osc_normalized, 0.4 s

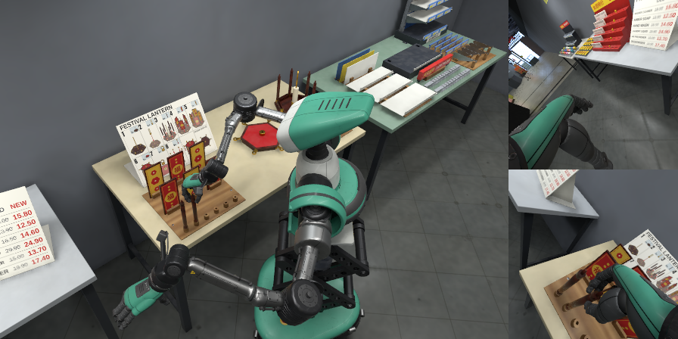R 498 14 158, -1 0 -100, 96 -29 -1, 13, tips 15 33 124, 24 61 125, 6 62 125, -10 40 65, -21 39 59. L 494 553 330, 1 0 -100, -89 -45 -1, 96, tips 15 12 123, 21 -106 124, 4 -106 125, -13 -107 122, -28 -104 102. Base. Camera 176 1015 1323, 6 -72 -69, -99 -11 3

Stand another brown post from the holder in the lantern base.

[0.000, 0.000, 0.000, 0.000, 0.000, 0.000, 1.00, 0.002, 0.038, -0.011, -0.007, -0.009, -0.007, 0.000, -0.006, -0.004, 0.000, 0.000, -0.020, 0.004, -0.005, -0.010, 0.000, 0.000, 0.000, 0.000, 0.000, 0.000, -1.00, 0.000, 0.000, 0.000, 0.000, 0.000, 0.000, 0.000, 0.000, 0.000, 0.000, 0.000, 0.000, 0.000, 0.000, 0.000, 0.000, 0.000, 0.000]
